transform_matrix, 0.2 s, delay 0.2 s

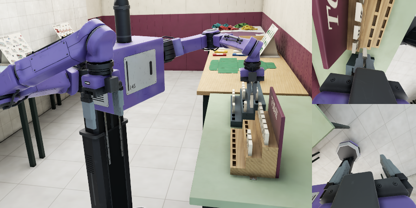R 328 -408 330, 0 0 -100, 0 -100 0, 94. L 468 328 194, 5 1 -100, -92 -39 -4, 11. Base. Camera 908 -959 648, -56 75 -34, 81 58 -4
right matrix: 1.000 0.000 0.001 0.328 0.000 -1.000 0.000 -0.408 0.001 0.000 -1.000 0.330; gripper: 0.094
left matrix: 0.394 -0.918 0.047 0.468 -0.919 -0.394 0.005 0.328 0.014 -0.045 -0.999 0.194; gripper: 0.011
base: 0.000 0.000 0.000

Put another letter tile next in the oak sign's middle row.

left matrix: 0.387 -0.914 0.123 0.500 -0.920 -0.391 -0.010 0.217 0.057 -0.109 -0.992 0.159; gripper: 0.000
